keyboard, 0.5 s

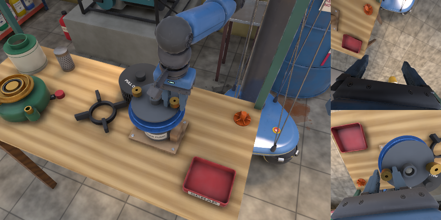R 4 531 427, 0 100 0, -94 0 35, 36. L 360 389 283, 0 100 0, 99 0 -15, 94. Base. Camera 716, -3 80 60, 100 4 0

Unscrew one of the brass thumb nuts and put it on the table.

R> e2 x36
